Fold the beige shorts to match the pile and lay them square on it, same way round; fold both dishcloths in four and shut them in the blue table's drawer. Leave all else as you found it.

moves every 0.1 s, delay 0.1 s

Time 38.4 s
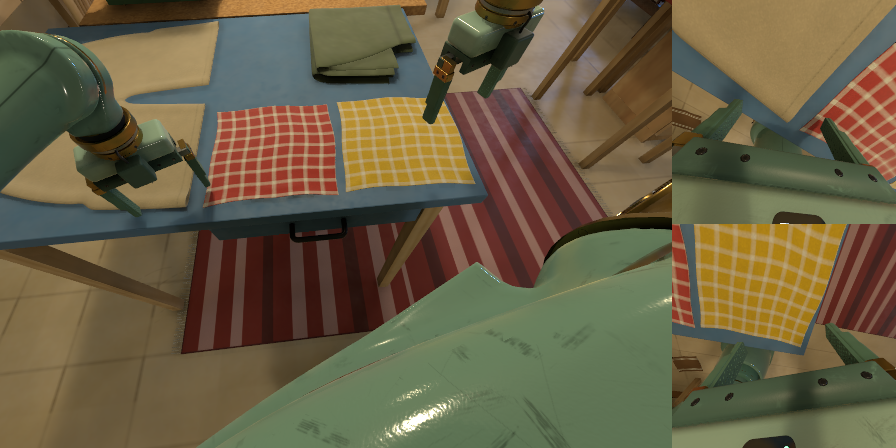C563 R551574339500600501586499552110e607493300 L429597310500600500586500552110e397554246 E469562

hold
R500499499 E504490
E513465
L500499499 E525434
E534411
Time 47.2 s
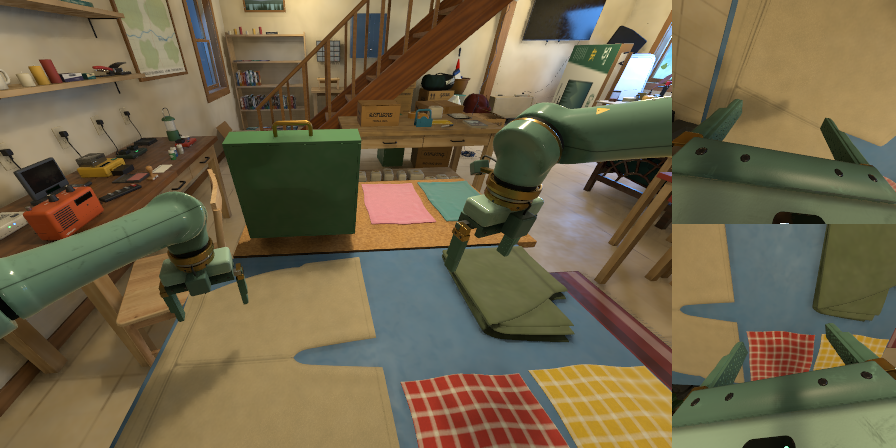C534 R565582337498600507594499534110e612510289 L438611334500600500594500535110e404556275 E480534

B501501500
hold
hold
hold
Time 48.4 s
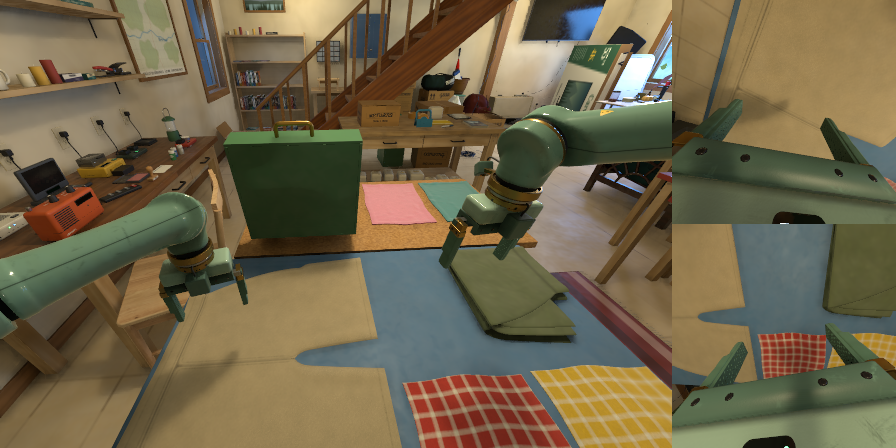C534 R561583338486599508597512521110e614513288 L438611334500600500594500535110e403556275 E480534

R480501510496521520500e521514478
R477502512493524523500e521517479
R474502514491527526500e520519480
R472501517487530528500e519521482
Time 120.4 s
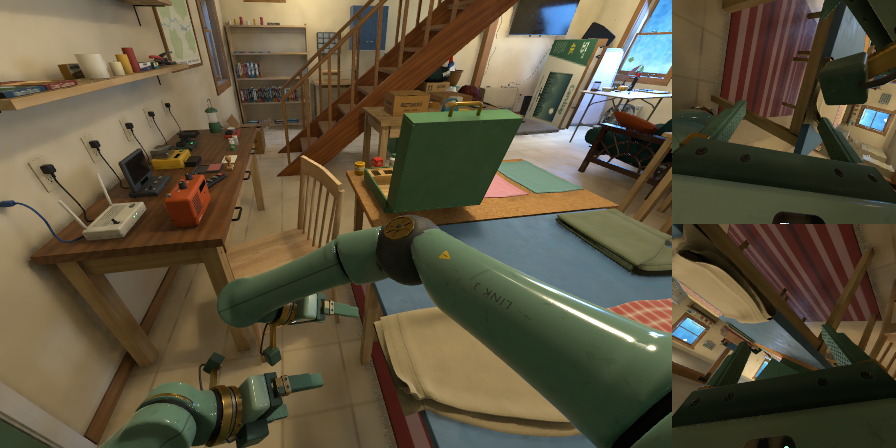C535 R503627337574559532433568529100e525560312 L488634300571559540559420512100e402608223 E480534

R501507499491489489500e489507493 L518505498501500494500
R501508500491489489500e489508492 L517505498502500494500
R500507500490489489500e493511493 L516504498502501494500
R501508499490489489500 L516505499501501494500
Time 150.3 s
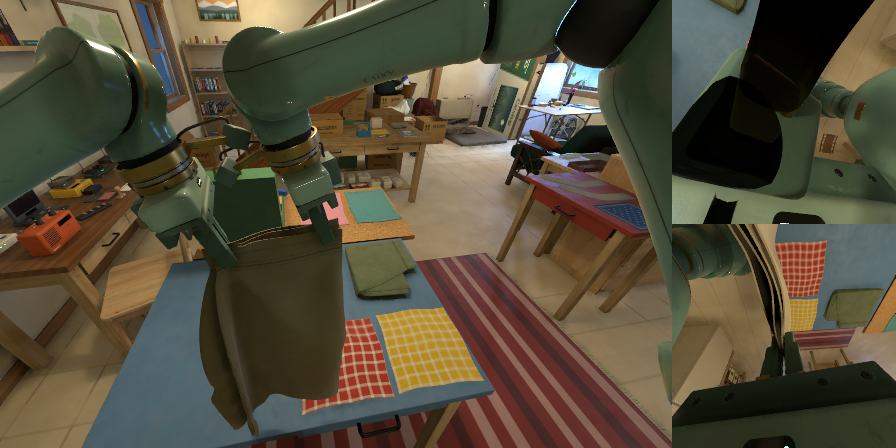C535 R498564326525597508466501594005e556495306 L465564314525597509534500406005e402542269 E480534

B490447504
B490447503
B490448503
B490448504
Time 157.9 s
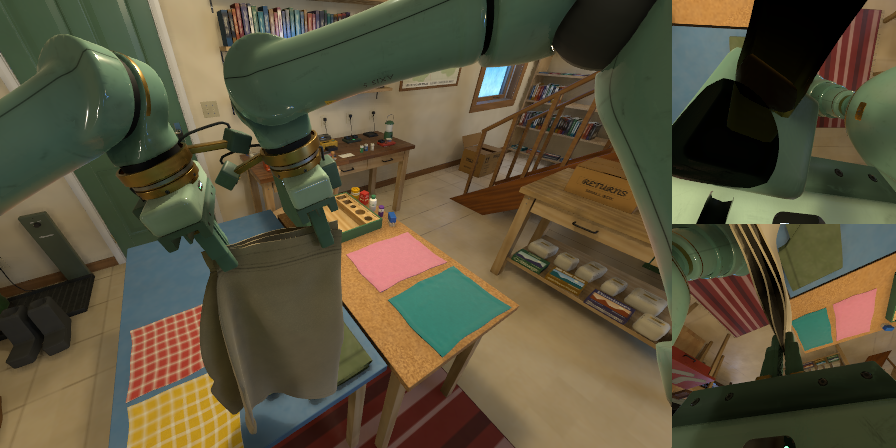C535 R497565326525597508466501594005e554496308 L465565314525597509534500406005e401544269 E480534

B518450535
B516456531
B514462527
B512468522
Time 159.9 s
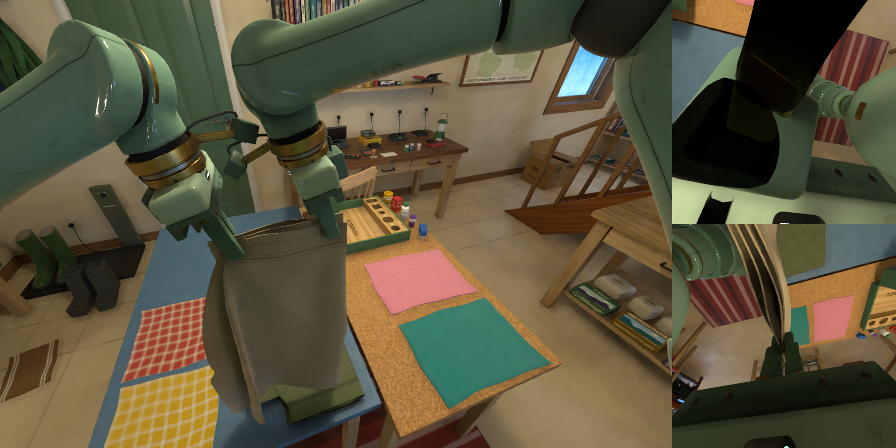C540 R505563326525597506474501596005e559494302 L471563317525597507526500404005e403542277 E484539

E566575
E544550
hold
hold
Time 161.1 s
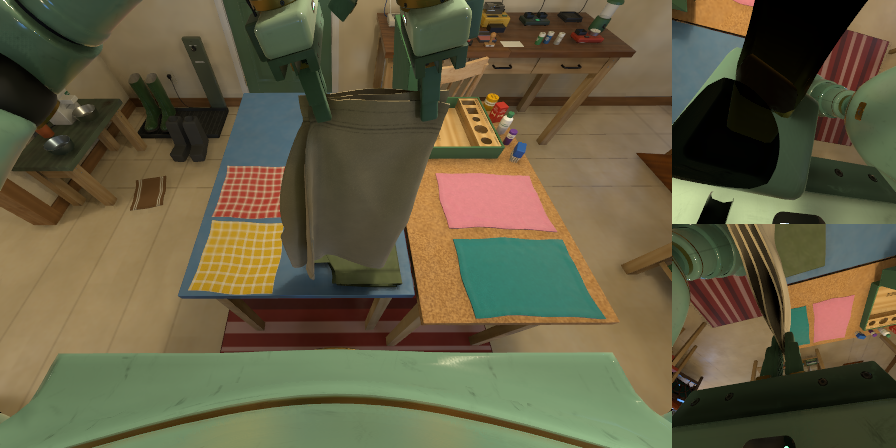C558 R532555325526597499501501600005e577487287 L497555325526597500499500400005e421535305 E500557

hold
hold
hold
hold
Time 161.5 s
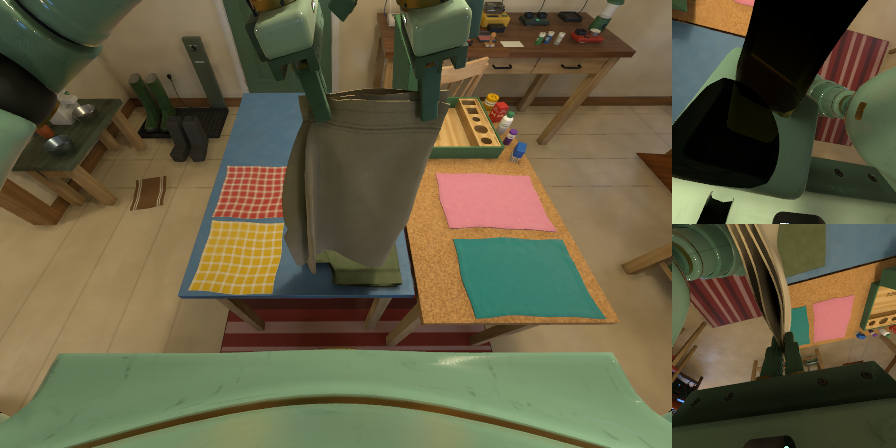C558 R532555325526597499501501600005e577487287 L497555325526597500499500400005e421535305 E500557

hold
hold
hold
hold
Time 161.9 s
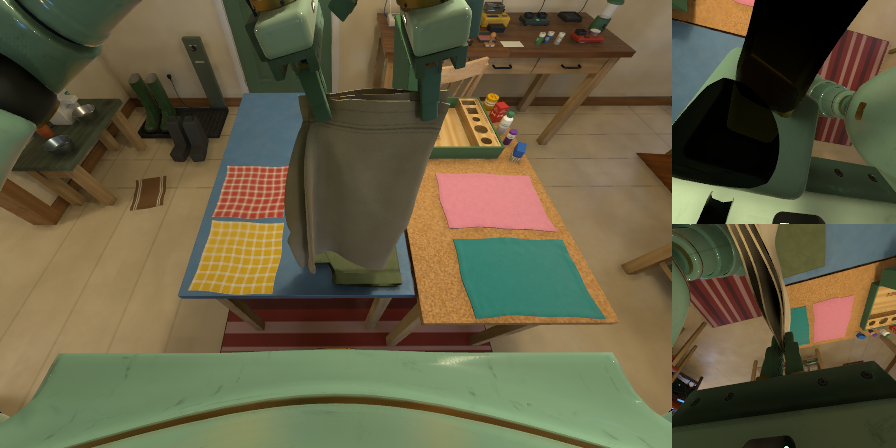C558 R532555325526597499501501600005e577487287 L497555325526597500499500400005e421535305 E500557

hold
hold
hold
hold
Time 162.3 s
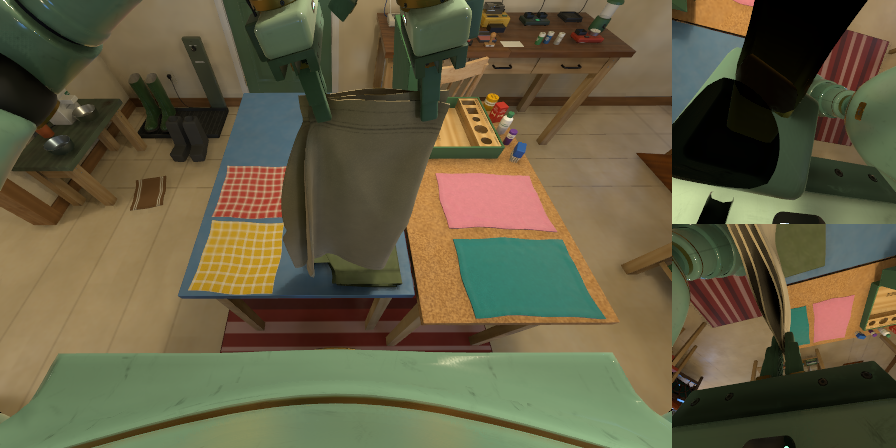C558 R532555325526597499501501600005e577487287 L497555325526597500499500400005e421535305 E500557

hold
hold
hold
hold
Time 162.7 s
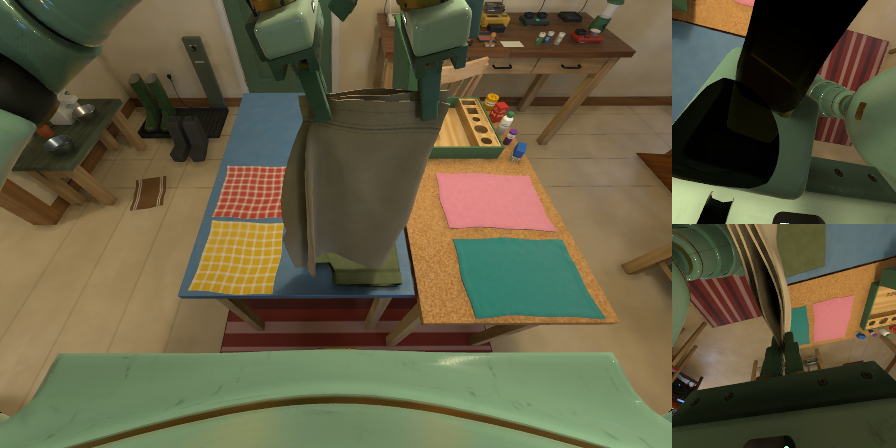C558 R532555325526597499501501600005e577487287 L497555325526597500499500400005e421535305 E500557

hold
hold
hold
hold
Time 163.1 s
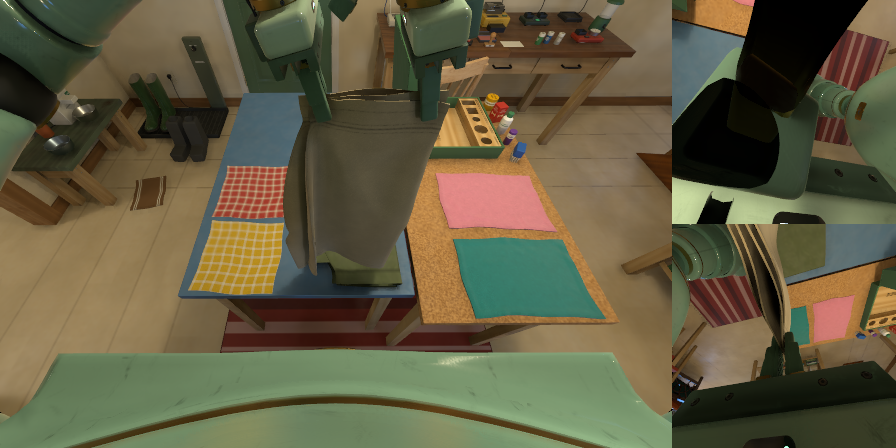C558 R532555325526597499501501600005e577487287 L497555325526597500499500400005e421535305 E500557

hold
hold
hold
hold
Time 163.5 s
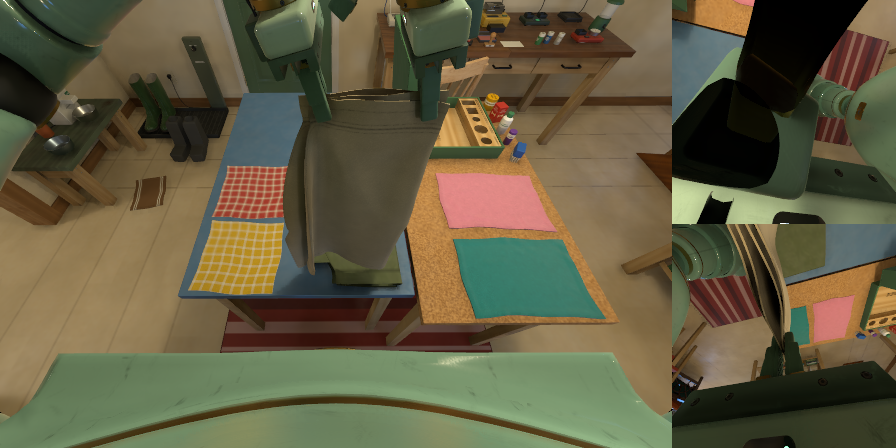C558 R532555325526597499501501600005e577487287 L497555325526597500499500400005e421535305 E500557

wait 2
R500505498 L500505498
R500510498 L500510497
R500515497500499500500 L500514497500499500500
R500518497 L500518496
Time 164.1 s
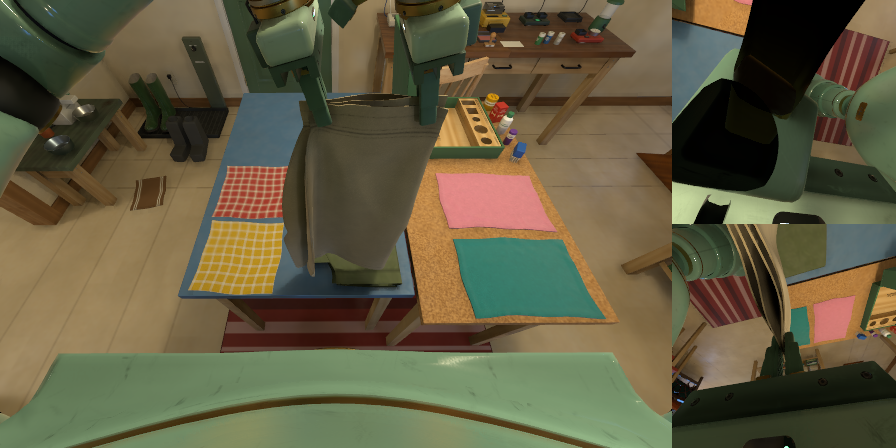C558 R532558325526597499500500600005e578488289 L497558324526597500500500400005e420537305 E500557

R500520497500499500500 L500520496500499500500
R500520498501498500500 L500520497
R500520498 L500519498500499500500
R500520499 L500519500
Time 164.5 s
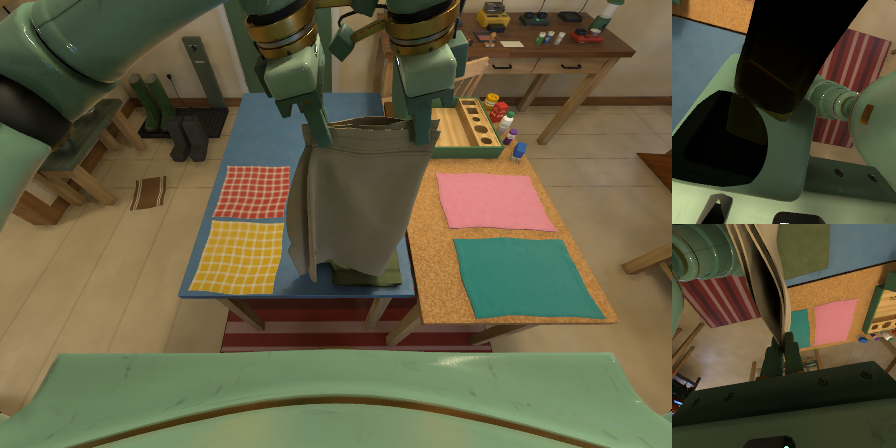C558 R532566324526596501498500600005e578492291 L498567323526597500501500400005e419544304 E500557

R500519502499500501500 L500519502500499500500
R500518505 L500519505e502513499
R500516509499500500500 L499516509499499500500e505511500
R500514513498499500500 L499513513498500500500
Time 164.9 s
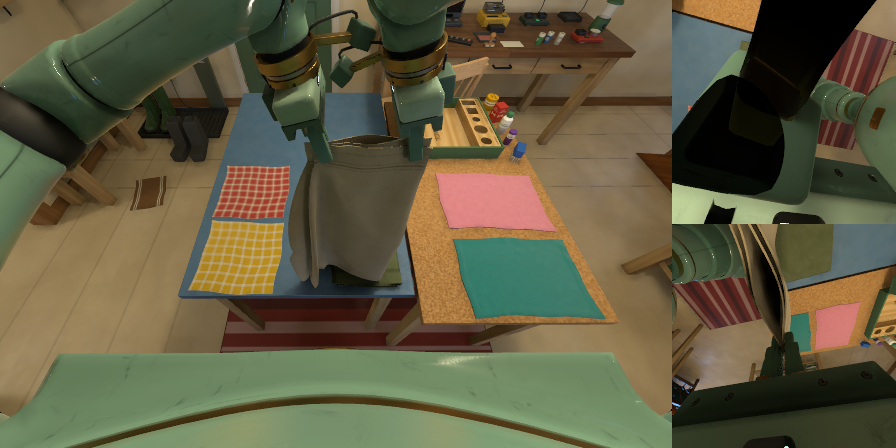C558 R532575325526597499499501600005e578497295 L497575325526597500502499400005e419550304 E500557

R499512515498499500500 L500513514498500500500
R499513514 L500514514
R500515512499500500500 L500514512499500500500
R500516510e501518509 L500515510
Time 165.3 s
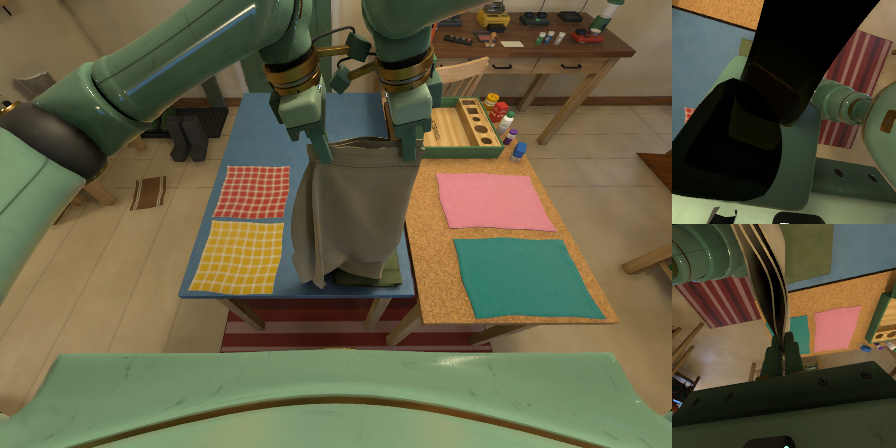C558 R532580332526597497498504600005e575503299 L497580331526597497501496400005e422554304 E500557

R500517510 L500516510500499500500
R500517510 L500516510
R499513507 L500513508500500500500
R499509504500499500500 L500510505
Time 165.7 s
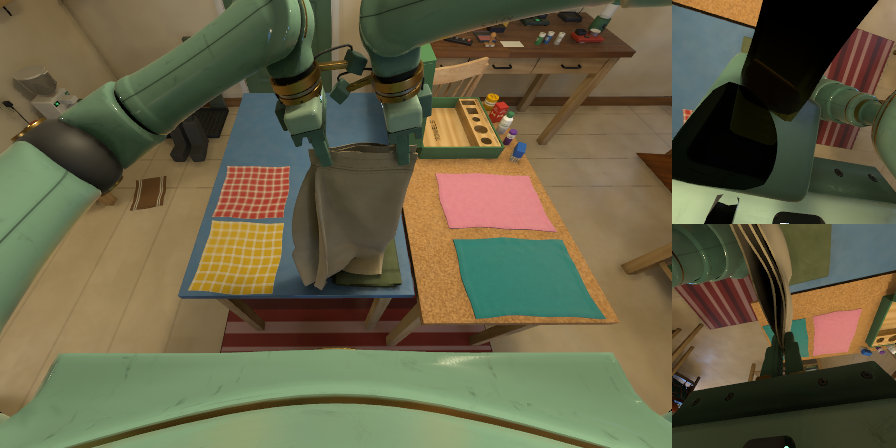C558 R532587336526596496499505600005e575510302 L497587335526597496502495400005e423558303 E500557

R500506502
L500502500
hold
hold
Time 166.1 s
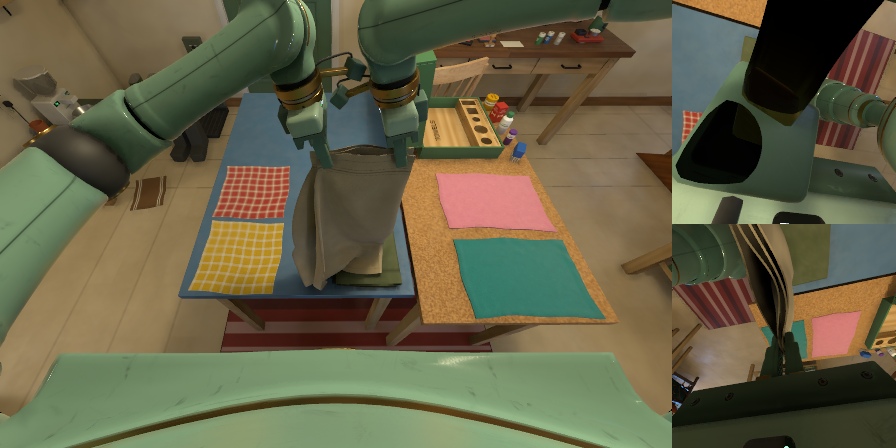C558 R532589337526596496498505600005e574512303 L497589337526597496501495400005e424559303 E500557

hold
L499500499499499500500
R500501499
L500501499500500500500
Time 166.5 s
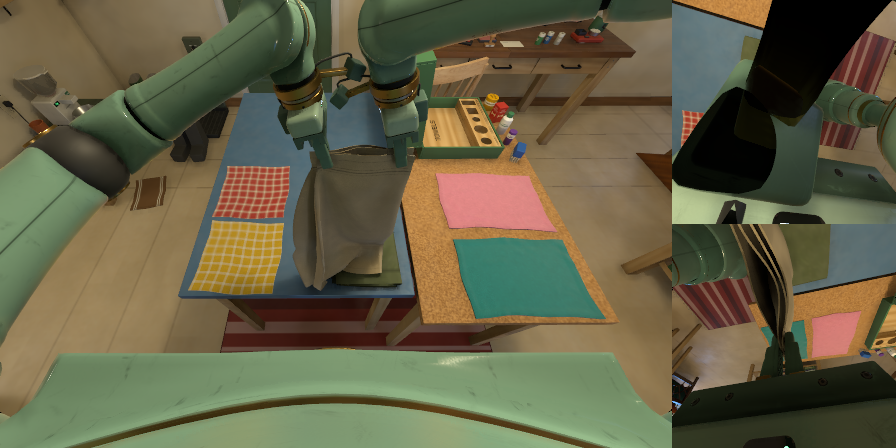C558 R532589337526596496498505600005e574512303 L497589337526597496502495400005e424559303 E500557

hold
hold
hold
hold
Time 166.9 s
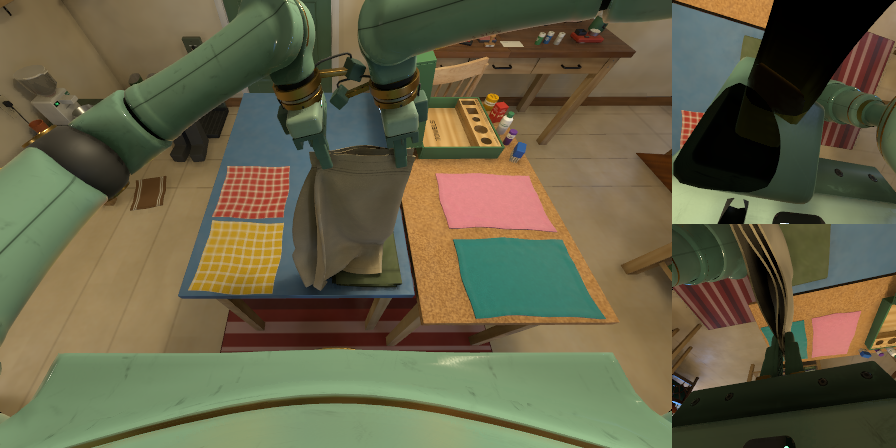C558 R532589337526596496498505600005e575512303 L497589337526597495501495400005e424559303 E500557

hold
hold
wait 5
B501499500
B504497500
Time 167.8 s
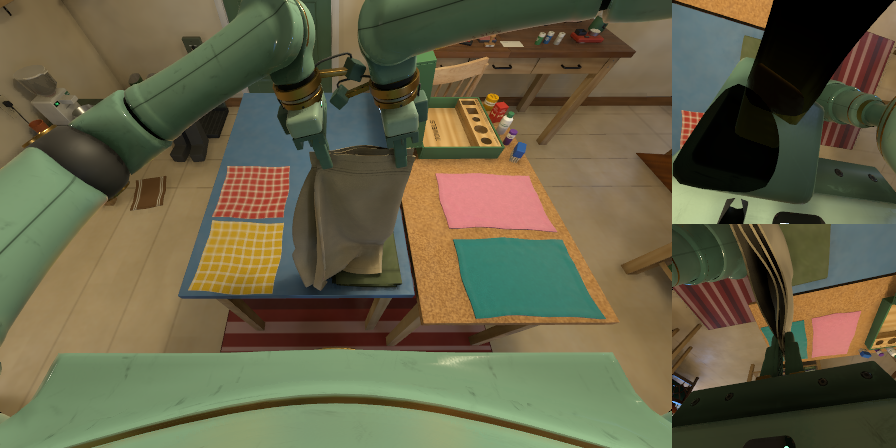C558 R532589337526596496498505600005e575512303 L497589337526596496501495400005e424559303 E500557

B509494500
B514491500
B518488500
B520486500
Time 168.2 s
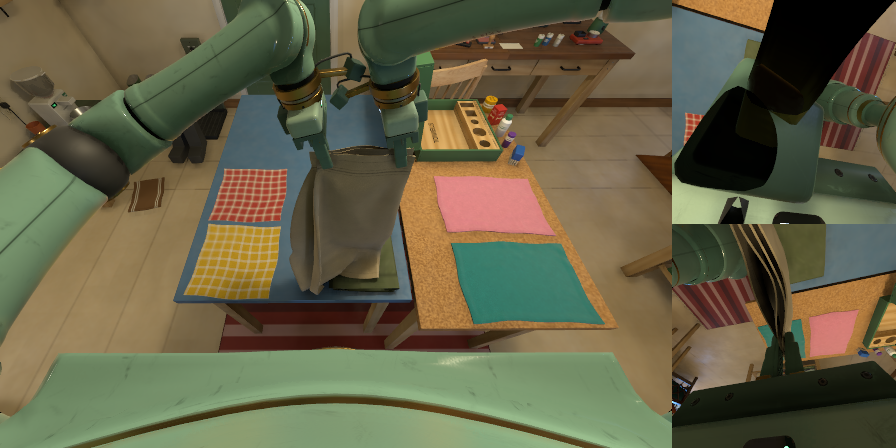C558 R532589337526596496498505600005e575512303 L497589337526596496501495400005e424559303 E500557

B521487500
B519488500
B516489500
R499500498500500500500 B512492500
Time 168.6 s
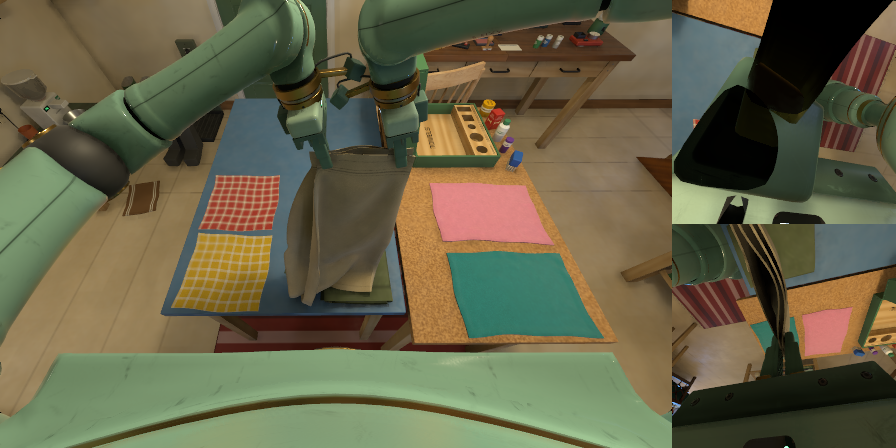C558 R532589337526597496498505600005e575512302 L497589337526597495501495400005e424559303 E500557

B507496500
hold
R499500498
hold
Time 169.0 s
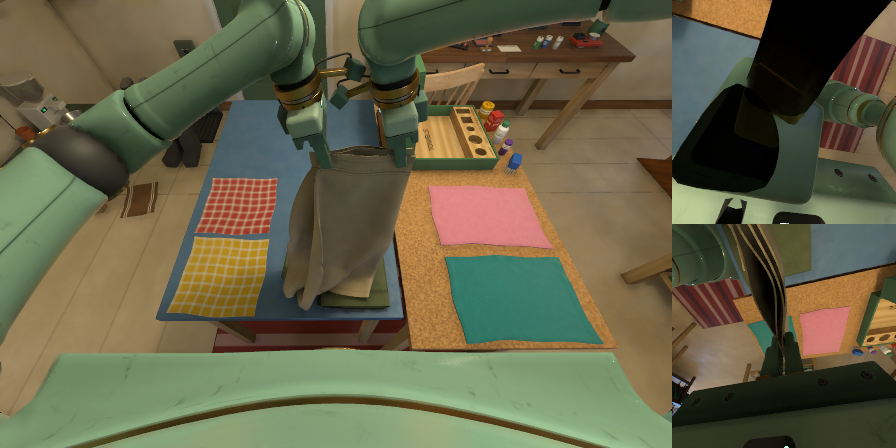C558 R532589337526597496498505600005e575512303 L497589337526596495501495400005e424559303 E500557

hold
hold
hold
hold
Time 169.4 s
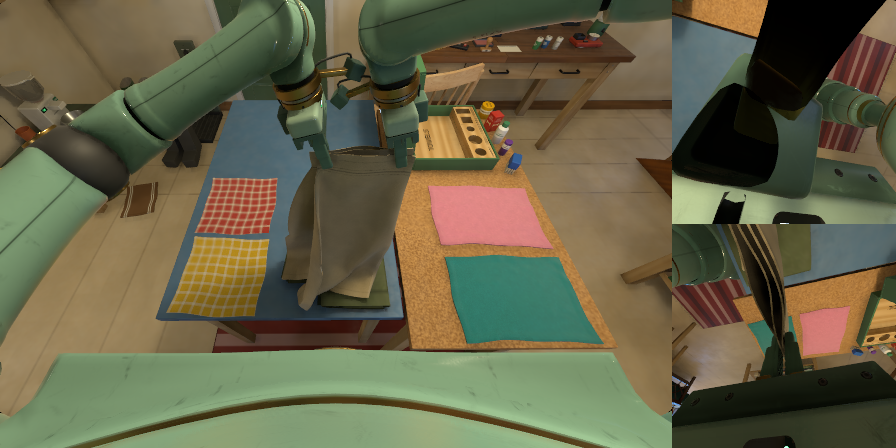C558 R532589337526597496498505600005e575512303 L497589337526597495501495400005e424559303 E500557

hold
hold
hold
hold
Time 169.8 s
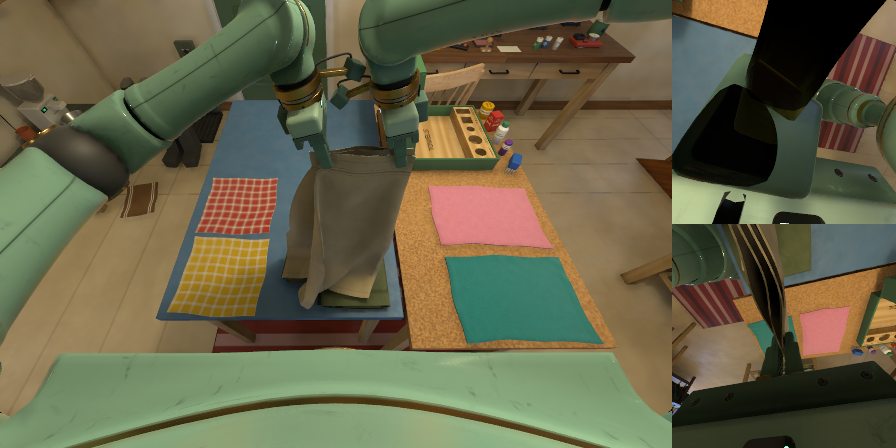C558 R532589337526597496498505600005e575512303 L497589337526597495501495400005e424559303 E500557

hold
hold
hold
hold
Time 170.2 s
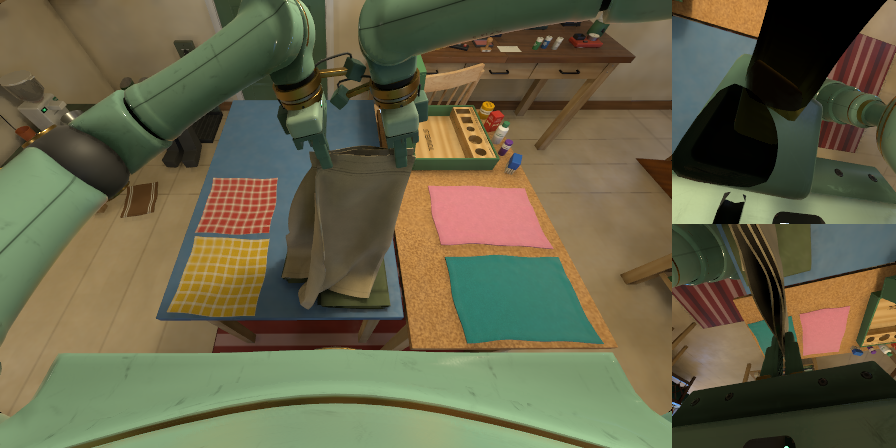C558 R532589337526597496498505600005e575512303 L497589337526597495501495400005e424559303 E500557

hold
hold
hold
hold
hold
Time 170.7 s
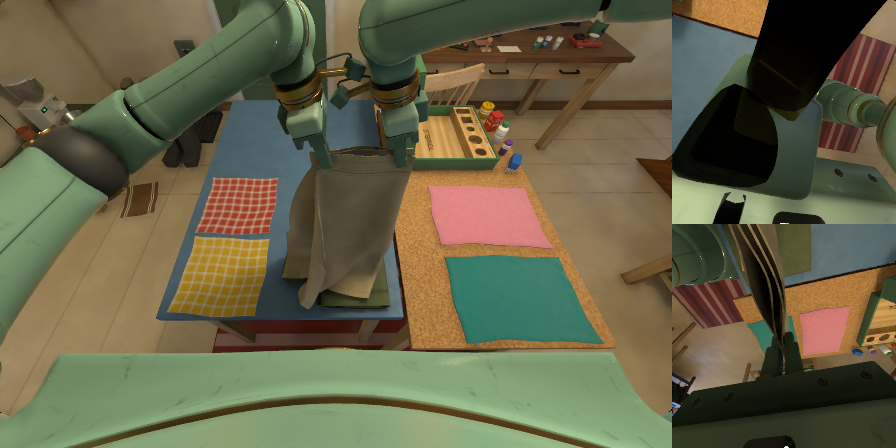C558 R532589337526597496498505600005e575512303 L497589337526597495501495400005e424559303 E500557

hold
hold
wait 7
R500496496501500499500 L500496496501500499500
R499491492503500499500 L499491492503500499500
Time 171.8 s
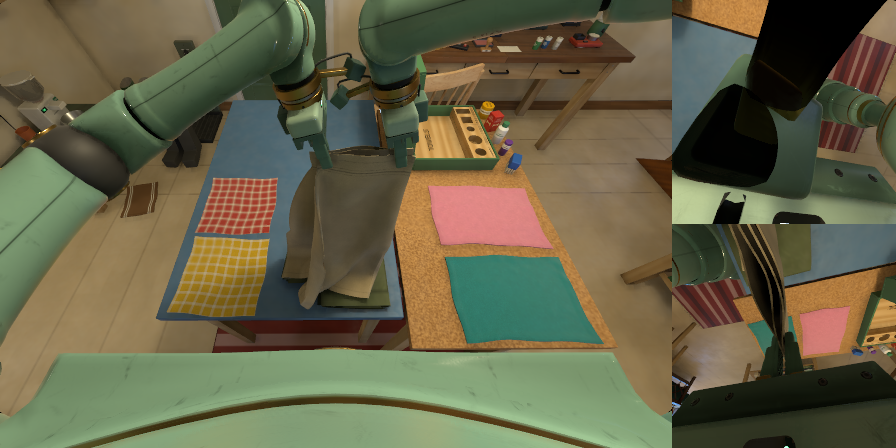C558 R532589337526596496498505600005e575511302 L497589336526596496501495400005e423559303 E500557

R498485489505499498500 L497486489505499498500
R497480486506499497500 L497483486506499497500
R495479485507500496500 L495482485507499497500
R493479485507500496500 L493483485507500497500
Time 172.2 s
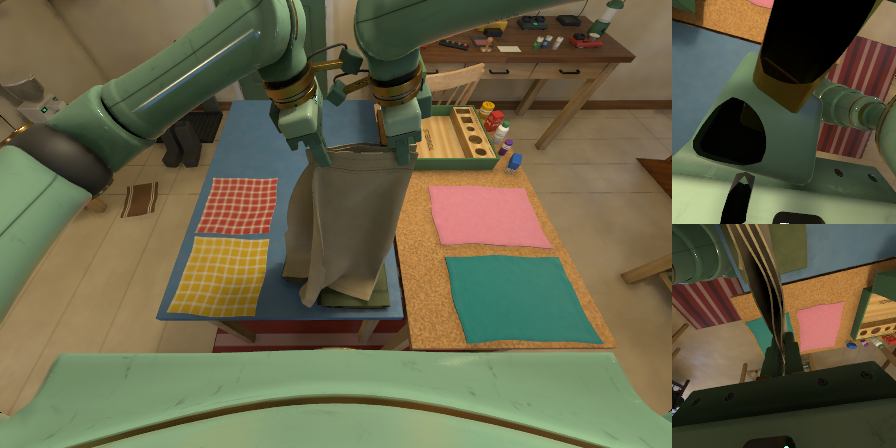C558 R531582332529596504498496600005e574503299 L496582332529596504502504400005e417557302 E500557

R492479486506500497500 L493485486506500497500
R492480486506499497500 L492486486506500496500
R491481486506499494500 L491487487506499495500
R489481487505499492500 L490489487505499493500
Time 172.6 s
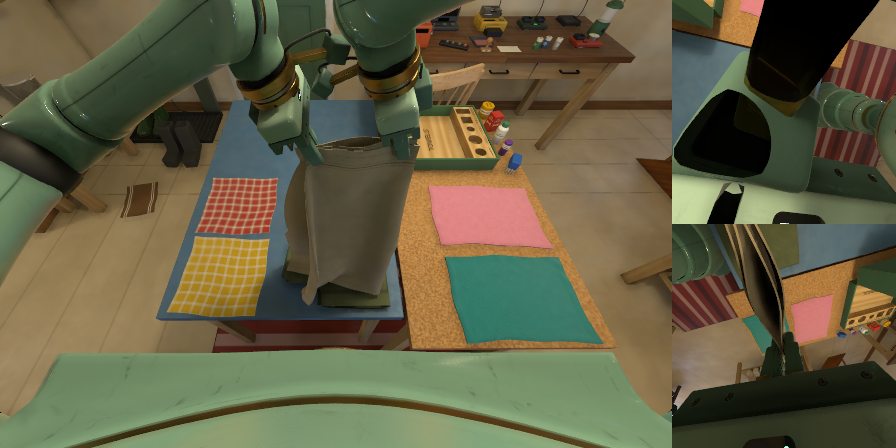C558 R527572326534593514496486599005e569493294 L493575326534593514503514401005e409556299 E500557

R487482488505499492500 L488491487505499492500
R485483488505499492500 L487492488505499492500e480508487
R484483488505499492500 L486492488504499492500e480509485
R483483489505499492500 L486493489504499493500
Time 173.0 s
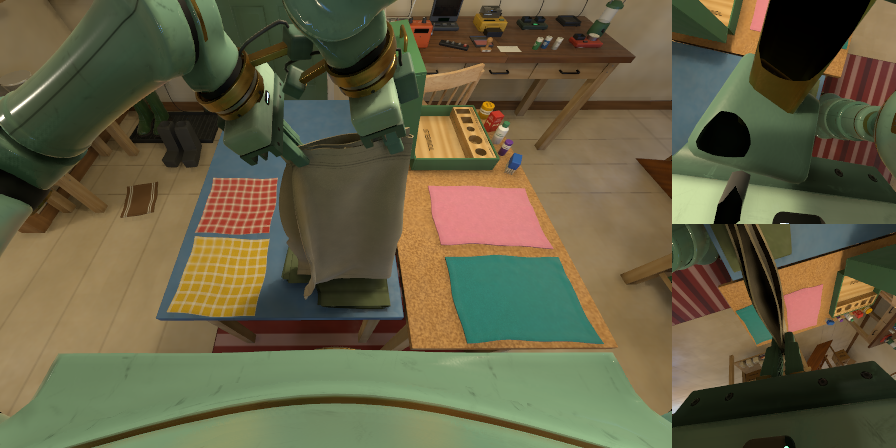C558 R521564321545587521493480598005e557485288 L487570320545587522507521402005e400560292 E500557

R482484489505499493500 L485494489504499493500
R483486489504499493500 L485495490504499493500
R486489492503499494500 L487496492504499495500
R489492494503500496500 L491498494503499496500
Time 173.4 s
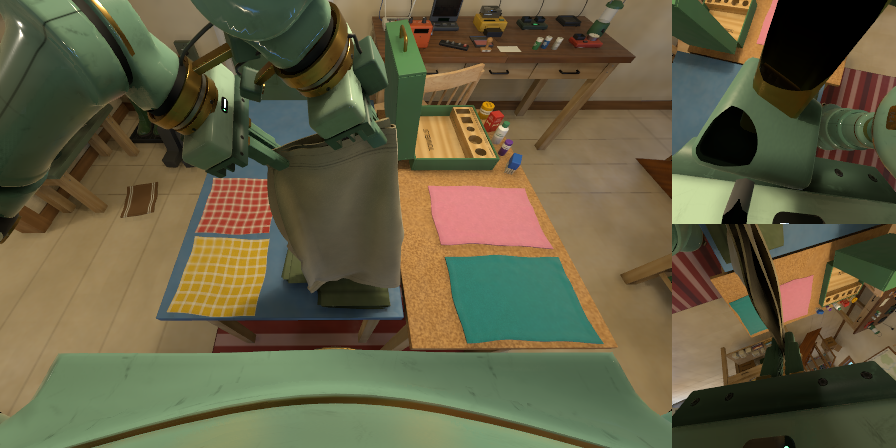C558 R514557316553580528489474596005e545482282 L481567316553580528511526404005e391563285 E500557

R495496497502500498500 L496500497501500498500
hold
hold
hold
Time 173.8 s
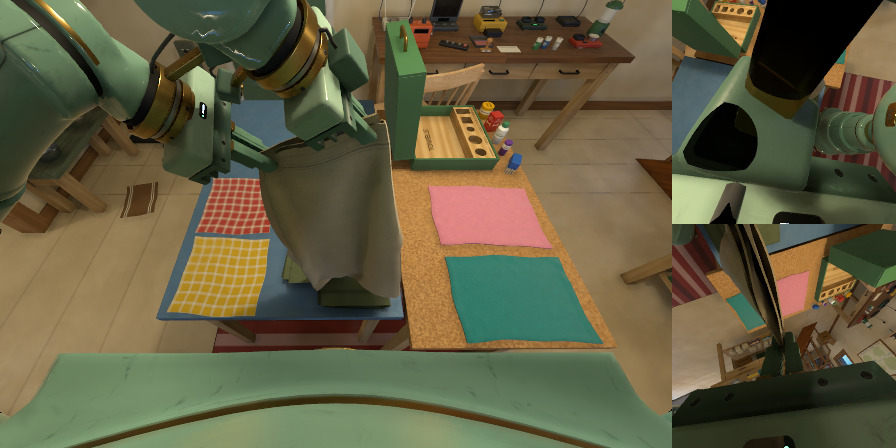C558 R512555315555578529488473595005e543481280 L479567315555578529512527404005e389564283 E500557

hold
hold
L500502500
hold
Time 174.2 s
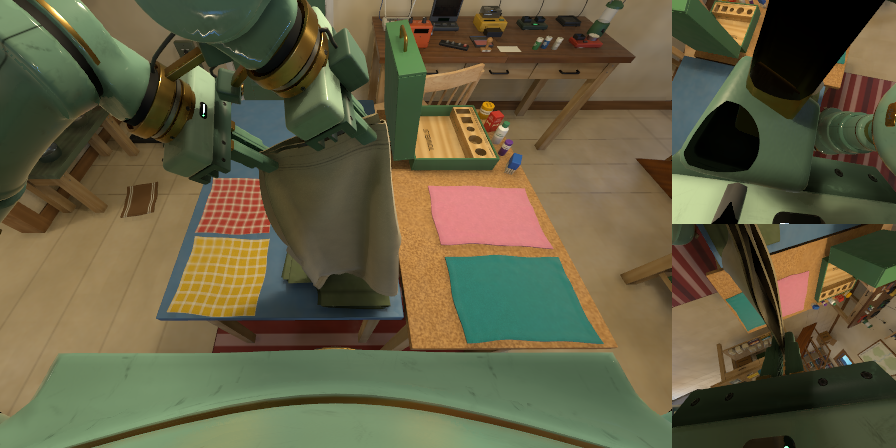C558 R512555315555578529488473595005e543481280 L479567315555578529512527404005e390564283 E500557

L500502500
hold
hold
hold
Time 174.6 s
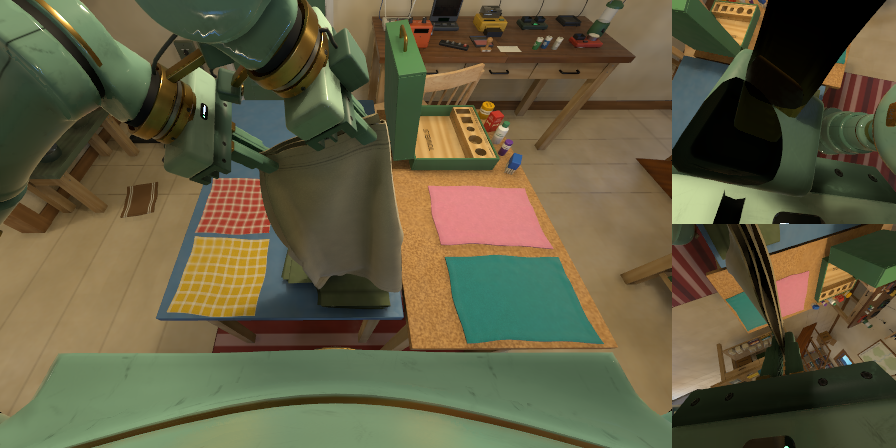C558 R512555315555578529488473595005e543481280 L479567315555578529512527404005e389564282 E500557

hold
hold
hold
hold
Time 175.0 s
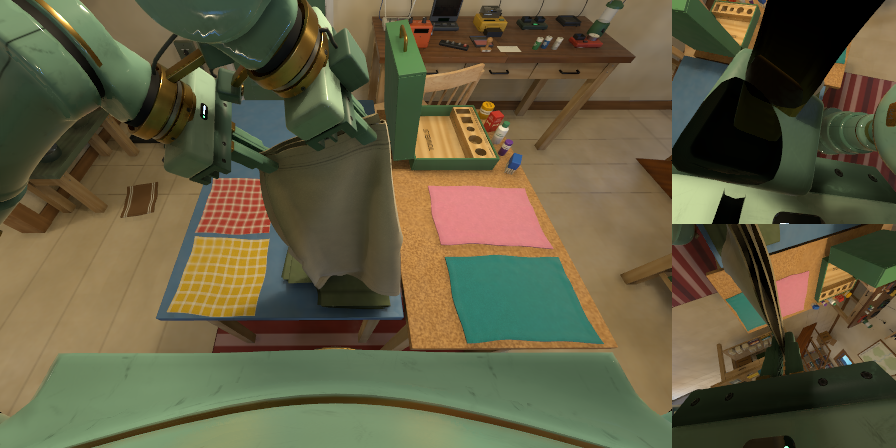C558 R512555315555578529488473595005e543481280 L479567315555578529512527404005e389564282 E500557

hold
hold
hold
hold
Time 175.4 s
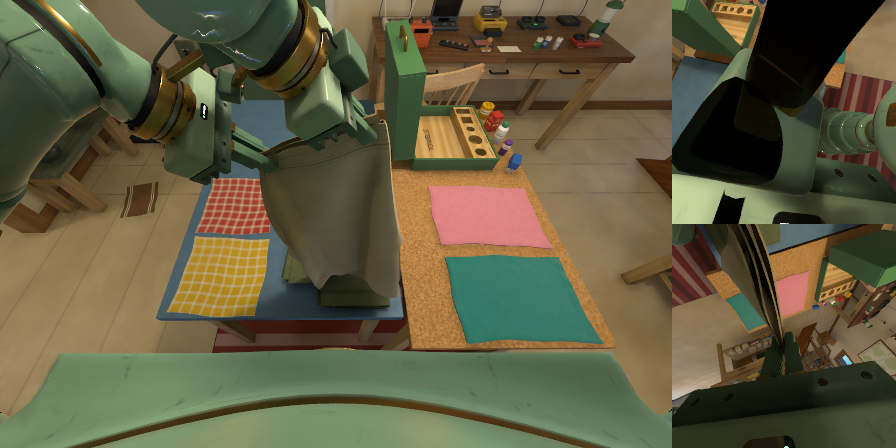C558 R512555315555578529488473595005e543481280 L479567315555578529512527404005e389564282 E500557

hold
hold
hold
hold
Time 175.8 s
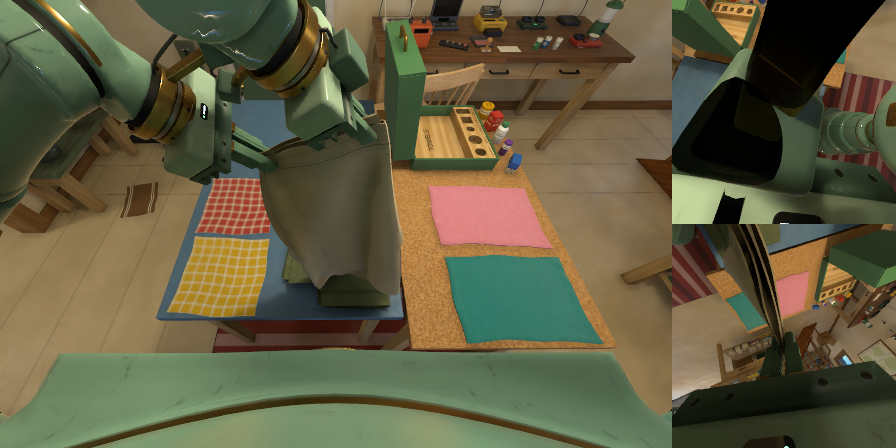C558 R512555315555578529488473595005e543481280 L479567315555578529512527404005e389564282 E500557

hold
hold
hold
hold
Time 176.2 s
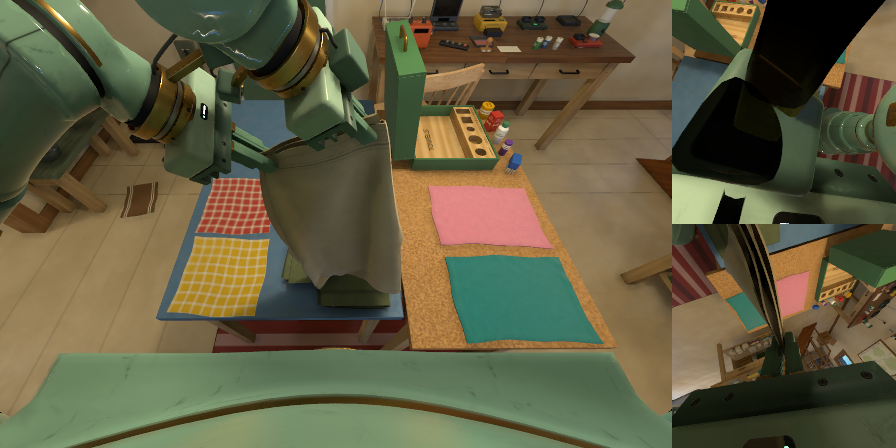C558 R512555315555578529488473595005e543481280 L479567315555578529512527404005e389564282 E500557

hold
hold
hold
hold
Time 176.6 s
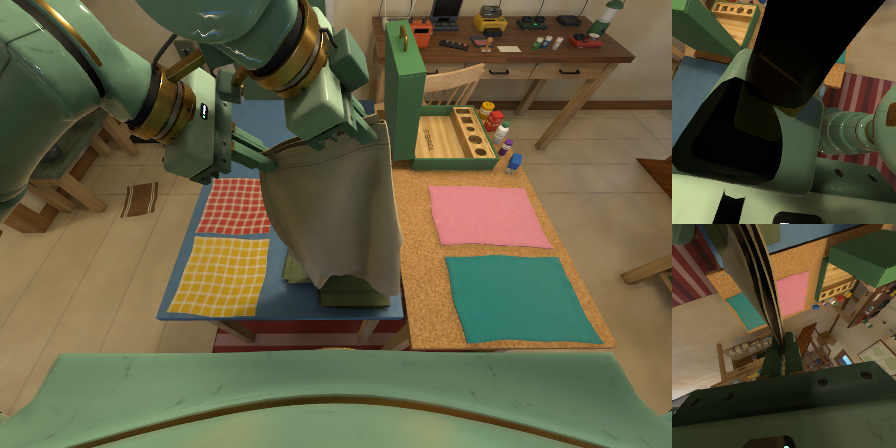C558 R512555315555578529488473595005e543481280 L479567315555578529512527404005e389564282 E500557

hold
hold
hold
hold
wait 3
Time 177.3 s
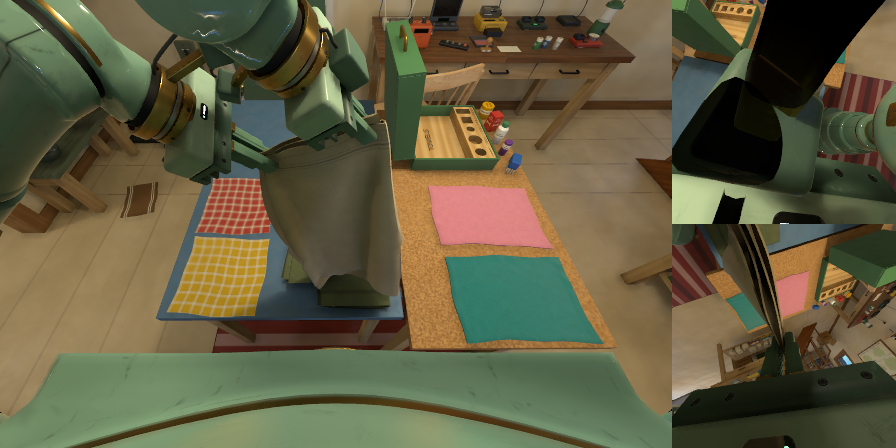C558 R512555315555578529488473595005e543481280 L479567315555578529512527404005e389564282 E500557

hold
hold
hold
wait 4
R499501495501501501500 L499501498501501501500
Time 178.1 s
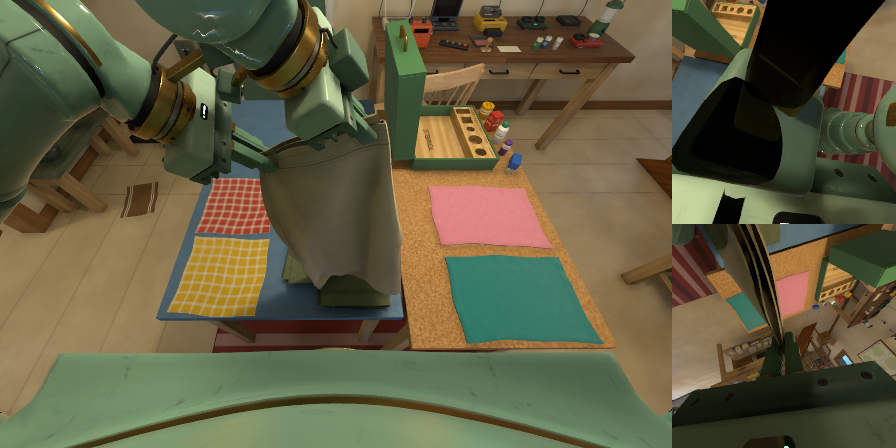C558 R512555315555578529488473595005e543481280 L479567315555578529512527404005e389564282 E500557

R498502490501503502500 L498501496501503502500
R498504485501504503500 L497501493502504503500
R497506482502506504500 L495501492502506504500
R497507483502507505500e503497497 L495501493502507505500
